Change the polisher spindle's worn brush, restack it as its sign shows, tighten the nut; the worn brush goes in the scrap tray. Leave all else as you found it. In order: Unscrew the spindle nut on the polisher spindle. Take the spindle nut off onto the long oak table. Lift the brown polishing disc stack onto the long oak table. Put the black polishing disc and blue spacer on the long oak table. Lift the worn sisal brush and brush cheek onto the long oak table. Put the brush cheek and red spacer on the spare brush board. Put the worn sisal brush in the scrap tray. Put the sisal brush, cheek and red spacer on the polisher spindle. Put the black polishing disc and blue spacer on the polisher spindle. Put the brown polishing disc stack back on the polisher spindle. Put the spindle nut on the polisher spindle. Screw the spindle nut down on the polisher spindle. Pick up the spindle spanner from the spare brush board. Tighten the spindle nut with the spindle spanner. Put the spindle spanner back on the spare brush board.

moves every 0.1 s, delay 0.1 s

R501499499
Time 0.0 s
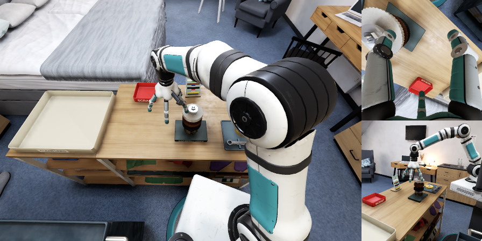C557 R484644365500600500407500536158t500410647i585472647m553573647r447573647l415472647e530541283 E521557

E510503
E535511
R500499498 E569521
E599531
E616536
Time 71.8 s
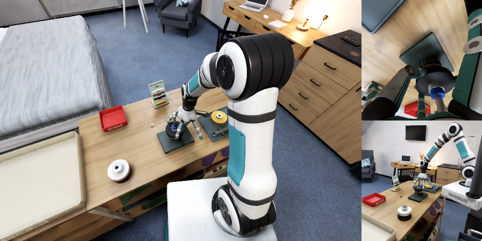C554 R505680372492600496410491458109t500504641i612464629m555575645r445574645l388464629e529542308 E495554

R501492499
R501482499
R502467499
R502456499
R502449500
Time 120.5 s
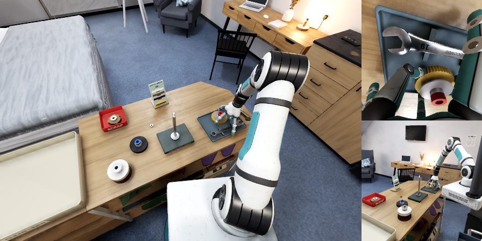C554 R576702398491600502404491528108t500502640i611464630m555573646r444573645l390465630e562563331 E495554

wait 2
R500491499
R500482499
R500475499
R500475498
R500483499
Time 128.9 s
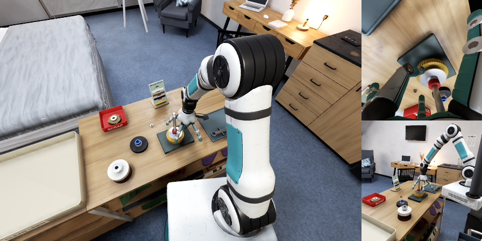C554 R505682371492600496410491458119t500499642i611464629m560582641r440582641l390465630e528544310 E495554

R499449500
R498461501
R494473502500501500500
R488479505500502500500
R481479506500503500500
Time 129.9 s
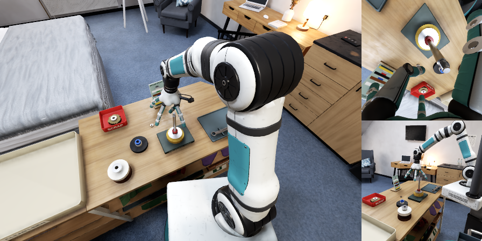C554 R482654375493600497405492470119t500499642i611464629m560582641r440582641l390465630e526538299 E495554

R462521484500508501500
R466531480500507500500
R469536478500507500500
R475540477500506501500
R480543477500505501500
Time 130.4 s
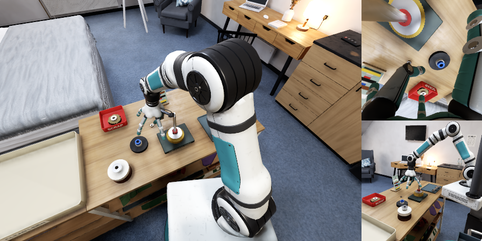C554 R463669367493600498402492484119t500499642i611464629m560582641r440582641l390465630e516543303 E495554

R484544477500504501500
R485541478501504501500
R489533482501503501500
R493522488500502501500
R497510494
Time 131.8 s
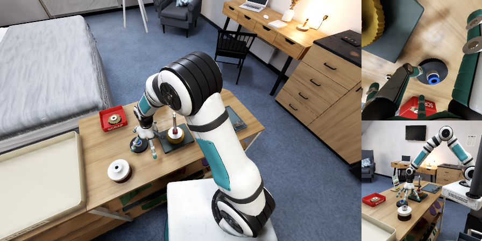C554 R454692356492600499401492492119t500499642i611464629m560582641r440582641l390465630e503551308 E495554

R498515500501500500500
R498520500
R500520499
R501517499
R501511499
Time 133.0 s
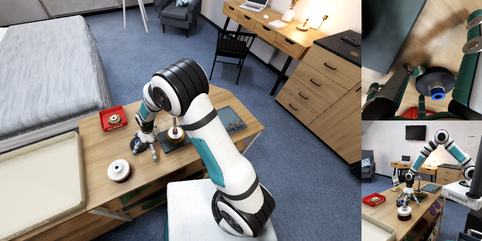C554 R453703356492600499401492492117t500501641i611464629m559581642r441580642l390465630e499558312 E495554

Rt500504497m492489505r508489505
Rm491489505r509489505
Rt500505498
Rt500506498m491491504r509492504
R502500499500500500500
Rt500507497
hold
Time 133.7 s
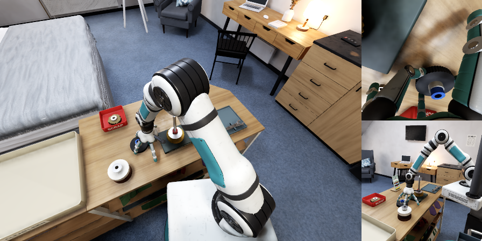C554 R453703356491600499401491491109t500503641i611464629m555574645r445573646l390465630e499557312 E495554

hold
hold
R500492499
R500483499
R501476499
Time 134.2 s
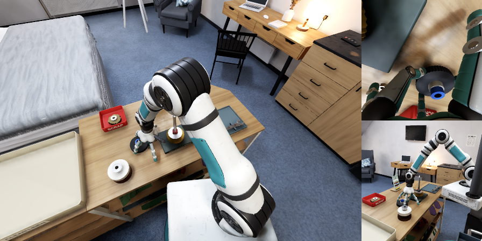C554 R453701356492600499401492492108t500503642i611464629m555574645r445573646l390465630e499557312 E495554

R502475499
R501483500
hold
hold
hold
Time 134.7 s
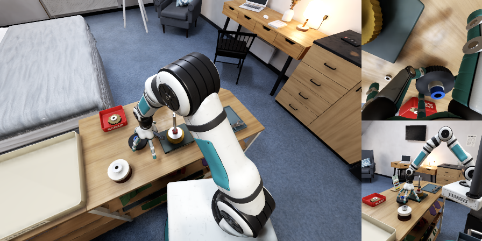C554 R453693356492600499401492492108t500503642i611464629m555574645r445573646l390465630e503552308 E495554

R501498499
hold
hold
hold
R506488501500499501500
R511475502500498500500
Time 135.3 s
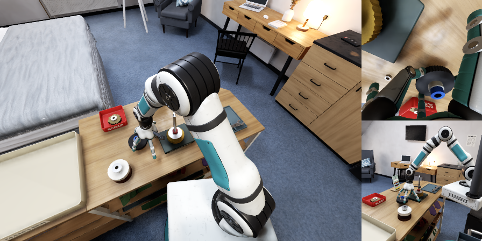C554 R453693356492600499401492491108t500503642i611464629m555574645r445573646l390465630e503552308 E495554

R518461504500497500500
R522452505500496500500
R524447507500496500500
R525447507500496499500
R525448507500495499500
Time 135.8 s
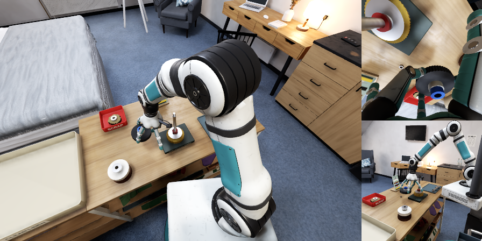C554 R463670359492600499401491485108t500503642i611464629m555574645r445573646l390465630e514542300 E495554

R526449507500495500500
R529452508500494500500
R532457509500494499500
R528468508500495499500
R523478506500496499500
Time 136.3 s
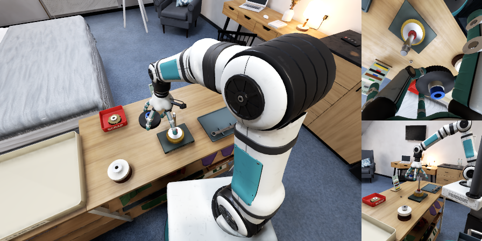C554 R478646364492600499403492475108t500503642i611464629m555574645r445573646l390465630e528534289 E495554

R523483507500495499500
R529483508500494499500
R539485511500493500500
R546488513501492500500
R541494512500493499500
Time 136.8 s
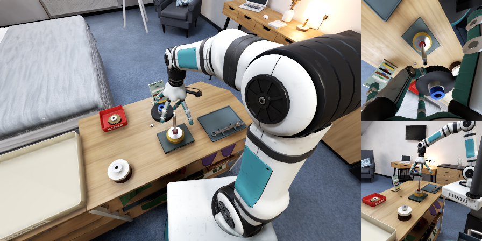C554 R494637369493600498407493465108t500503642i611464629m555574645r445573646l390465630e533532284 E495554

R529498508500494499500
R515500504
hold
R501499499
hold
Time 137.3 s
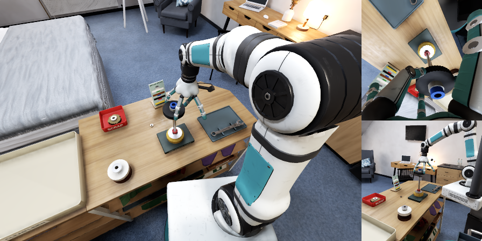C554 R504637372495600497409494458108t500503642i611464629m555574645r445573646l390465630e536532284 E495554

hold
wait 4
R502504499
R502511498
R502516498
R502518499
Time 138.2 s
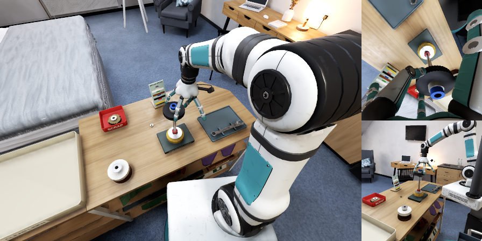C554 R504639372495600498409494458108t500503642i611464629m555574645r445573646l390465630e535532285 E495554

R502519499
R501519499
R501518499
R501520499
R502524499
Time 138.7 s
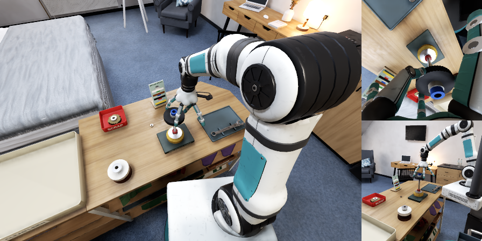C554 R504650372495600497409494458108t500503642i611464629m555574645r445573646l390465630e534534290 E495554

R502530499
R501536499
R501540499
R501538499
R501531499
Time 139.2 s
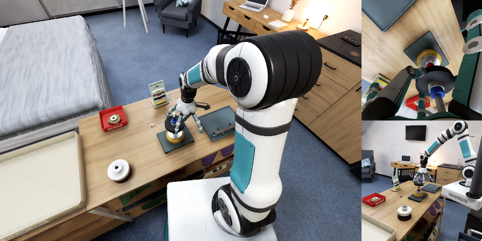C554 R504667372495600497409494458108t500503642i611464629m555574645r445573646l390465630e531538300 E495554

R501522499
R502514498
R502506498
hold
hold
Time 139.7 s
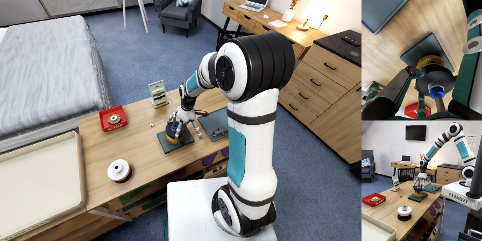C554 R505679371495600497409494458108t500503642i611464629m555574645r445573646l390465630e529541307 E495554

Rt500495500i499500500m504506496r496506496l506501505
Rt500492501i489504509m506509494r493509494l510503508
Rt500494500i488504509m507510494r493510494l510503508
Rt500492500i489504508m505507495r494509494l511504507
Rt500490501i489504507m501502499r499503498l511504506
Rt500488503i491503506m498499501r502499501l510503506
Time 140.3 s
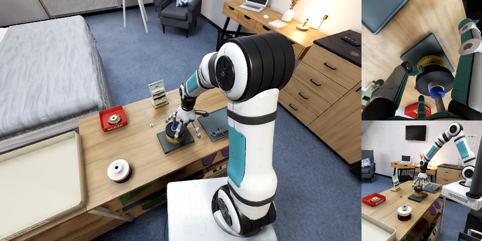C554 R505679371495600497409494458125t500495642i601467638m562584639r438583639l401468639e529541307 E495554

Rt500485505i491503505m498498502l507502505
Rt500484505i491503505l507502504
Rt500484504m499499501r501499501
Rt500485503
Rt500487501
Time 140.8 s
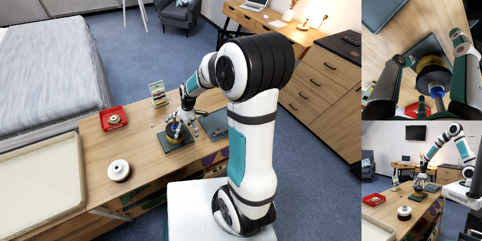C554 R505679371495600497409494458139t500470649i587472646m560582640r440582640l413472646e529541307 E495554

Rt500488499
R501498499t500466499i498501500m492489506r508489506l503501500
R501488499t500465497i494502500m490486506r510486506l506502500
R500474499t500474497i492502500m489486505r511486505l508503500
R498459498t500492498i491503500m497497502r503497502l509503500
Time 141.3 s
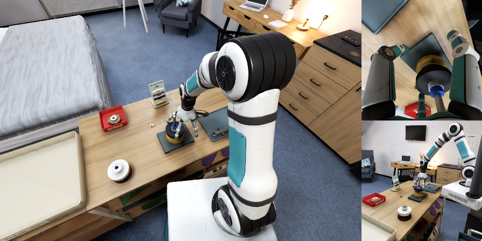C554 R505677371495600497409494458149t500435649i583473647m554574645r446574645l417473646e529541305 E495554

R495450495t500502500i491503500l510503500
R489448490i490503500r498503500l510503500
R482450486500500499500t500495501i497501501m496494502r504494502l503501501
R477452483t500503501i487504502m487482503r513482503l513504502
R475454482t500496500i498500500m499499500r501499500l503501500
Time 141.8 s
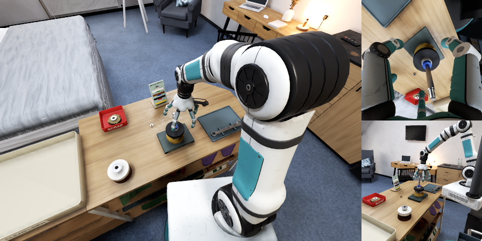C554 R499652368495600498409495458147t500428647i570477647m550570647r449570647l431477647e533534289 E495554

R478463483500500500500t500499499i499500499m501502498r499502498
R482473485t500498499m502502498r498503498
R483483486t500502499i501500499m497496498r503496498
R480492485t500504499m495493499r505493499
R472501479500500500500t500508500i490503500m495493501r505493501l509503500
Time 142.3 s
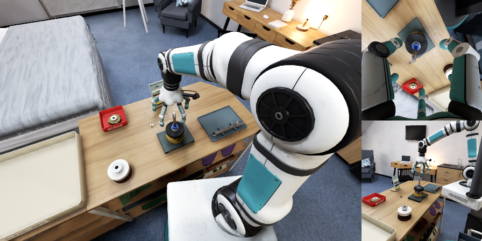C554 R487635360496600499409496458136t500427647i567478647m545562647r455563647l434479647e535531279 E495554

R464509473500500499500t500517500i476508499m488483502r512483502l523508499
R460518470t500499500i502499500m499499500r501499500l498499500
R461525471t500494500r498502499
R462528472500500500500
R463529472m502503499
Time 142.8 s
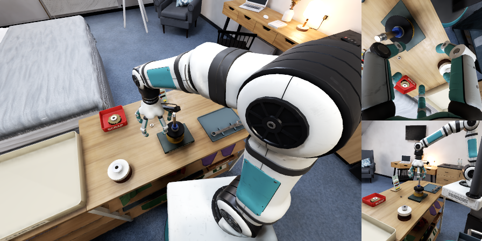C554 R468642347498600499409497458117t500433647i561480647m539554648r461554648l439480647e530532279 E495554

R463530472
R463529472500500500500i501500500
R462529472
R462529472
R462529472501500500500
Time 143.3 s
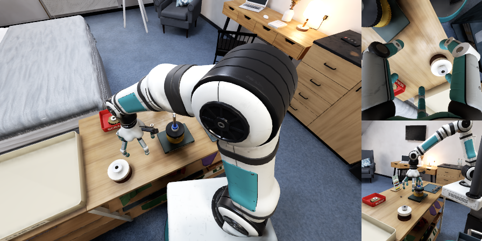C554 R448658332499600499409499458124t500430647i567478647m541557647r459556647l434478647e516536284 E495554

R462528472
R463528472
R465527474
R472522479500500500500
R481515485
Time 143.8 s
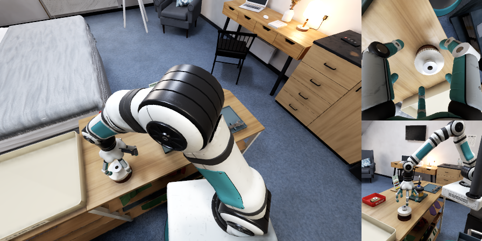C554 R427674318500600500409500458124t500430647i567478647m541557647r459556647l434478647e498544285 E495554

R491507492
hold
hold
hold
hold
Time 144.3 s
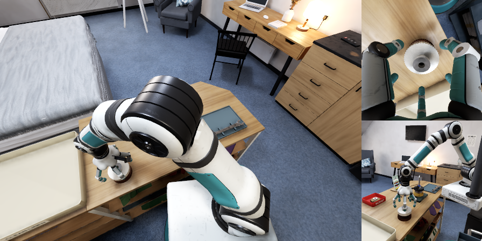C554 R422678314500600500409500458124t500430647i567478647m541557647r459556647l434478647e493548285 E495554

hold
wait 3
R501509500
R501520500
R501531500500499500500
R501535499
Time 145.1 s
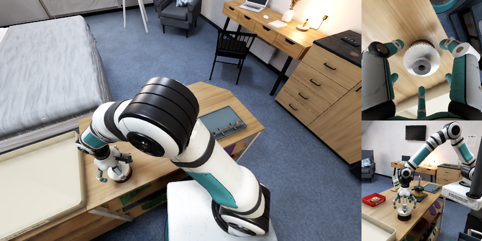C554 R422682314500600500409500458124t500430647i567478647m541557647r459556647l434478647e491549286 E495554

R501534499
R501528500
R501521500500500501500
R501514499
R501506499
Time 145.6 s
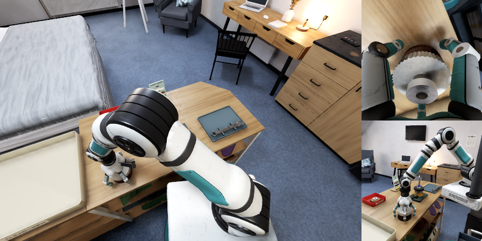C554 R422699314500600500410500457124t500430647i567478647m541557647r459556647l434478647e483557289 E495554

hold
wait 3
R500499500
hold
hold
hold
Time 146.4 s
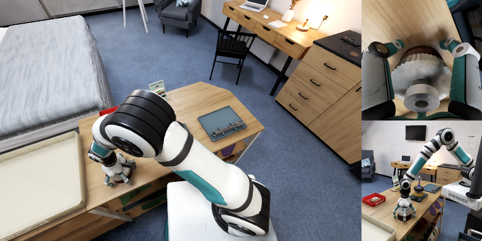C554 R422701314500600500409500457124t500430647i567478647m541557647r459556647l434478647e482559290 E495554

Rt500504500i497501500m498497500r502498500l503501500
Rt500506500i496501500m497496500r503497500l504502500
Rt500505500i496501500m497496500r503497500
Ri496502500m497496500r503496500l504502500
Rt500501500i496502500m497496500r502496500l504501500
Rt500501500i496502500m497496500r502496500l504501500
Rt500502500i495501500m497496500r503496500l504501500
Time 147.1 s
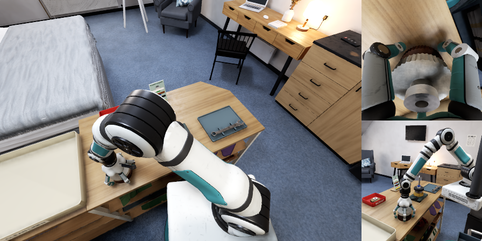C554 R422701314500600500409500457110t500436647i561481647m536551647r463551647l440481647e482559290 E495554

Rt500503500i495501500m497496500r503496500l505501500
Rt500503500i495501500m497496500r503496500l505501500
Rt500503500i495502500m497496500r503496500l505501500
Rt500504500i495502500m500499500r503496500l505502500
R501499500t500505500i500501500m501500500r500500499l500501500
Rt500501500m500499500l500501500
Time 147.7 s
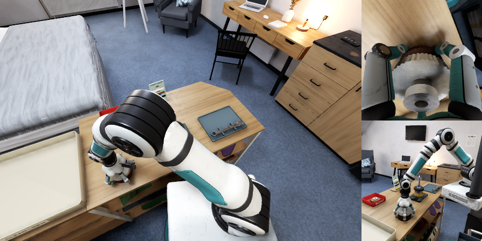C554 R422701314500600500409500457100t500441647i555482647m534547647r466546647l446482647e482559290 E495554

Rt500508499i487504498m491488498r508489498l513504498
Rt500517498i474508495m483478495r516478496l525508495
Rt500524496i466510491m479471491r521472492l533510491
R501494500m479473491
R501485500
R501477499
R501474499
